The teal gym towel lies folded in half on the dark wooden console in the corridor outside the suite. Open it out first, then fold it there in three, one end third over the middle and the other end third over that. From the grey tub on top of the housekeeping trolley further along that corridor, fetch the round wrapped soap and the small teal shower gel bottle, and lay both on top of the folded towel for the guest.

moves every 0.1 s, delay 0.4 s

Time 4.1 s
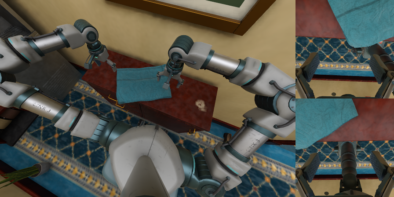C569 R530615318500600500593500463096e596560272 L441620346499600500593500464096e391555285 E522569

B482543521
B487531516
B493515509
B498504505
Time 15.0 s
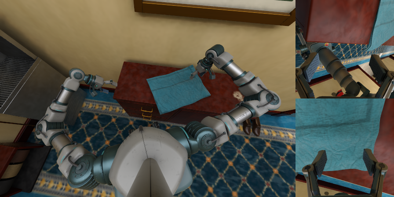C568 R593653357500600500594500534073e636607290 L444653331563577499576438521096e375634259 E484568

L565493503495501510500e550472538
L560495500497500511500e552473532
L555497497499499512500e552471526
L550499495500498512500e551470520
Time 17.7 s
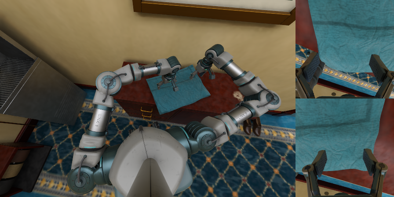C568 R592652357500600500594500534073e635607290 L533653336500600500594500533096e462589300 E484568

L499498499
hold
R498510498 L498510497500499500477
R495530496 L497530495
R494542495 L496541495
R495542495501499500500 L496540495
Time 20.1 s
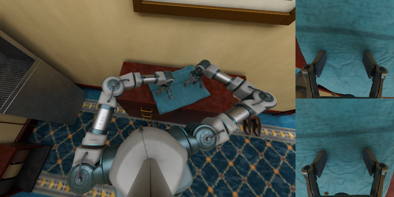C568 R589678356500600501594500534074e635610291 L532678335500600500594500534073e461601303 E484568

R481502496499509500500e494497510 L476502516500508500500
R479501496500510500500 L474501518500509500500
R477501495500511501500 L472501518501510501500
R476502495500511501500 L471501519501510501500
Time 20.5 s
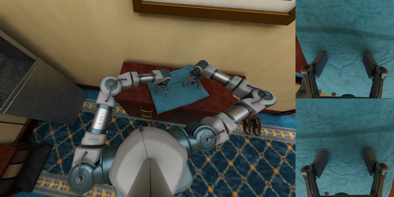C568 R584678355500600501597500525074e633609294 L525679339500600500597500525074e456602304 E484568

R474502494499511500500 L471501519500511501500
R472501494499510501500 L470501519500511501500
R472502495500510501500 L470502518500510501500
R473502495500510501500 L472502517500509500500
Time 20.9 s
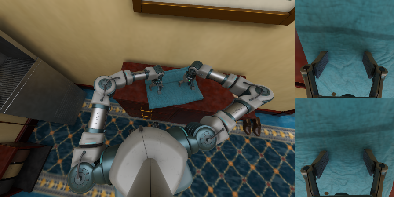C568 R576679354500600501599500512074e631608297 L516679346500600501599500512073e451603305 E484568

R474501495500510501500 L474501516500509500500
R474501495500509501500e487493516 L474501515500508501500e497503501
R477502496499507501500 L478502513501507501500
R481502497499506501500 L481501510501506501500
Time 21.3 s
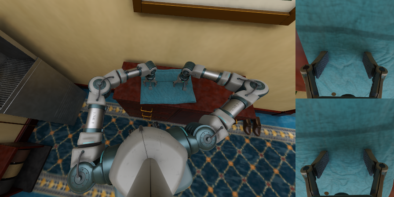C568 R565679352501600501600499496074e627606303 L505679354500600500600500496073e444605305 E484568

R489502497 L488501505
hold
L497501500
hold
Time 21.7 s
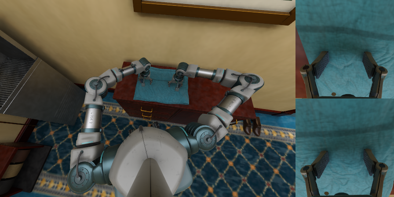C568 R556678351501600500599499484074e621603310 L496679360501600500599499484073e440606305 E484568

R498499499500501500503 L497499500500500501503
R496488501 L497488498
R492476505500500501500 L496476496
R481475513 L495474490
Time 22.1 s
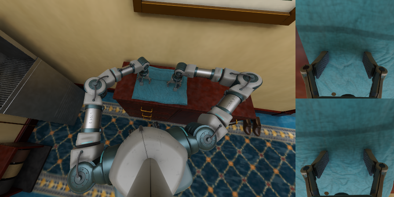C568 R554678350500600500598500483074e620603311 L494679361501600500598499482073e439606305 E484568

R471482520 L494481484500499500500
R463489527500499499500e462487530 L492488481
R459492530 L490492480
R458491530 L490492479500499500500e486490497
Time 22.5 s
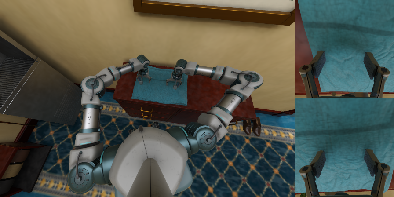C569 R552672352500600500598500482078e619601311 L493672360500600501598500482078e438603303 E484568

R459492530501499501500 L492492478e487489495
R460492530 L492491479
R459492531501499500500 L492491479499499500500
R459492531 L491491479
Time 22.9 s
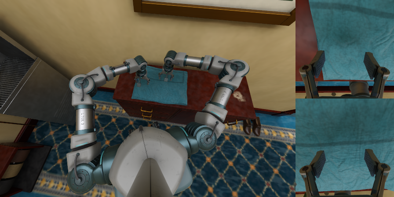C569 R535668364501600499599499483078e604596323 L490668352500600501599500483078e430598302 E484568

R459492530 L491492479
R459492531e444505510 L491492479
R460492531501499500500 L491492479499499500500
R463492528 L492492481
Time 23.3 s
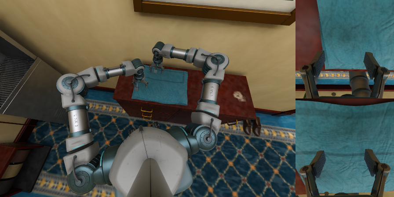C569 R517664378500600499599500484078e584595332 L487664342500600501599500485078e423592299 E484568

R466493526502499500500 L493493483
R475494519 L495494487
R489497507 L498497493
L500498497500499500500
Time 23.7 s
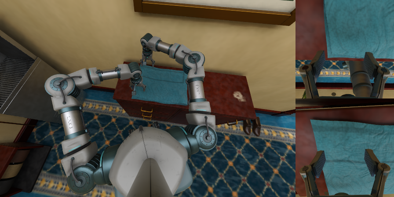C569 R500661392500600499599500485078e560597337 L484661334500600501599500486078e417589295 E484568

hold
hold
hold
hold
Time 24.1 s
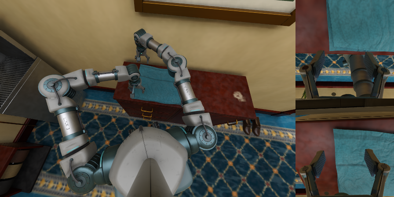C568 R491660398500600500599500486078e541602335 L483660330500600500599500486078e414587294 E484568

R502499497 L500499500
L501499500
hold
hold
hold
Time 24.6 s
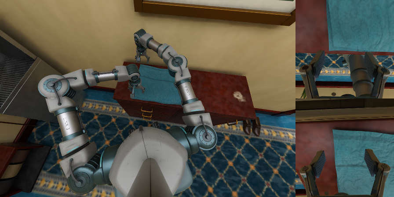C569 R491660399500600500599500486078e541602335 L483660330500600500599500487078e414587293 E484568

R500516496500501501500 L500517503500502501500
R500532495500503501500 L501534508500503501500e511519510
R500536497500503501500 L502536509
R500529498 L502529506501502500500
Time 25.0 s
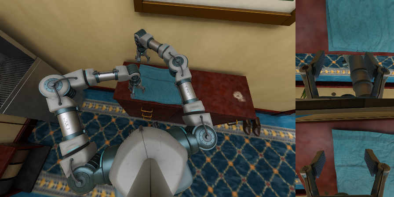C569 R492660398500600500599500486078e542601335 L483660330500600500599500487078e414587294 E484568

R500522496 L501523502
R499515496 L500517499
R500508497 L500508498
L499502498
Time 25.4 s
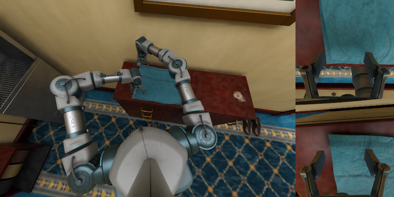C569 R491673398499600500599501483078e543607336 L483673333499600500599501484078e417593296 E484568

R499503498500501501500
hold
hold
R501499498501500506486 L503498498500500503490
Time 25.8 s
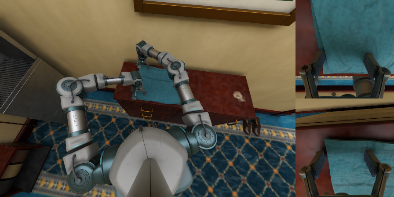C568 R492679398499600501599501483079e542611337 L484679335499600501598501483078e418598299 E484568

R504496497502500510500 L507496497501500505490
R504496497502500508500 L506496497501500504490
L502498498500500502490
hold
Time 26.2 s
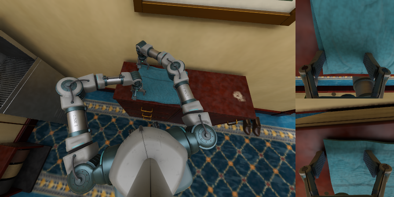C568 R492679398499600500598501482079e542611337 L484679335499600501599501483078e418598298 E484568

L497500499500500501496
hold
hold
hold
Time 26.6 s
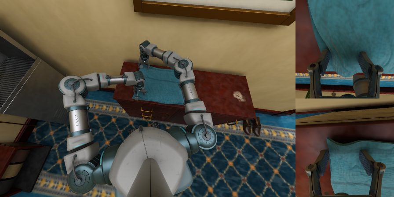C568 R493677398491600502598510483066e551609338 L486678334495600501598505483061e421596299 E484568

R504500497500500501490 L501500499500500501490
R508499497500500501490 L504499498500500501490
R508499497500500501490 L504500498500500501490
R506500498500500500490 L504500498500500501490
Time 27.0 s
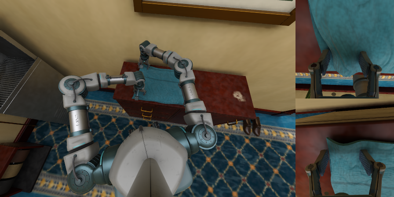C568 R493677398491600502598510482066e551609338 L486678334495600502598505483059e421596299 E484568

R504501498500500500490
R503502499500500500490 L499501499500500501497
R502503499500500500490
R500503499500500500494
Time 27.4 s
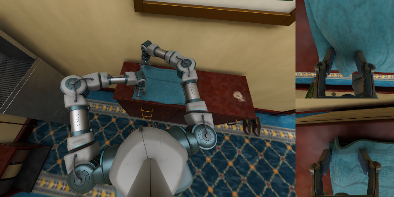C568 R495676397490599502598511483056e555609338 L488677334495600501598505483042e423596300 E484568

hold
hold
R504503498500500499490 L504501498500500499490
R509502497500500497490 L509501497500500498490
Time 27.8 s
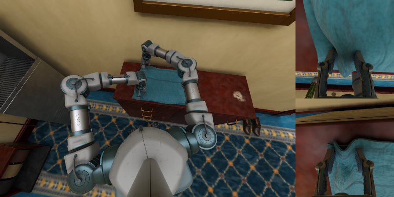C568 R496676397490599502598510482041e556608338 L488677334495600501598506483038e423596300 E484568

R508502498499500496490 L508500498499500499490
R506501498499500496490 L505499498499500499490
R504498498500500497490 L502496498500500499490
R502495498500500497490 L501494498500500498490e498496500
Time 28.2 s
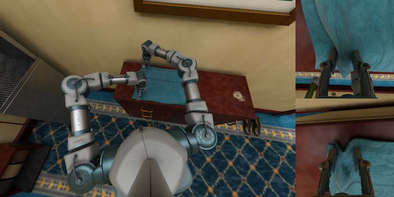C568 R498676397492600502598508482030e556608338 L490677333496600501598504483028e424596300 E484568

R501496498500500498490 L500495499500500499493
R500497499500500500490 L500497499500500500495
R500498499500500500495
R500498498500500500495
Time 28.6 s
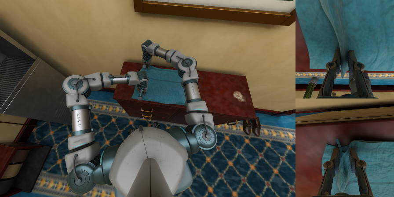C568 R500676396497600501598503482020e556607338 L492676333498600501598502483011e425597300 E484568

hold
hold
hold
hold
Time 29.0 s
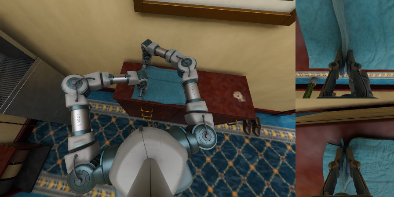C569 R500675396498600500598502483005e555607337 L492676333498600500598502483006e425595300 E484568

R499499498
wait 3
R502490498500500499500 L501490498500500499500
R504481497500500498500 L503481497
R507475495 L506475496500499499500
R510473493 L509473495
R512470493499499500500e511483497 L511470494500499499500
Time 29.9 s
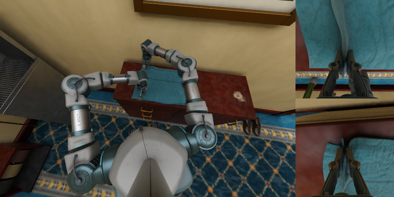C569 R500675396498600500598502483005e555607337 L492676332498600500598502483006e425595300 E484568

R514469493499498499500 L512468493500498500500
R514468492500498499500 L512468492
R513470492500498500500 L511470493500498500500e508485497
R508481495 L506481495
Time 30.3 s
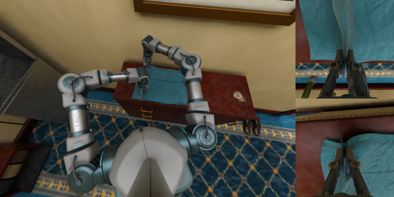C569 R503666395500600501599501483005e560601337 L495666331500600500599500483006e425591299 E484568

R502493497
hold
hold
hold
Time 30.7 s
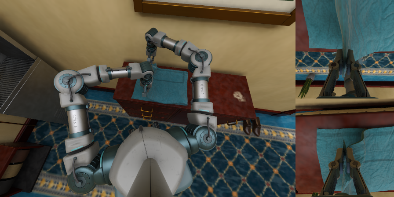C569 R509653392500600501599500486005e567593335 L500653329500600500599500486006e428584298 E484568

hold
L499498498
hold
hold
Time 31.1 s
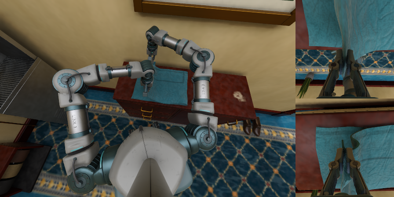C569 R510651391500600500599500486005e567592335 L501651328500600500599500486006e429583297 E484568

hold
hold
hold
hold
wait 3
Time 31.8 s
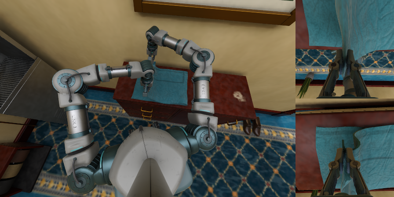C569 R510651391500600500599500486005e567592335 L501651328500600500599500486006e428583297 E484568

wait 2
B499497500
B496492500
B492485500
B489478500
B486472501
B484466501
B481461500
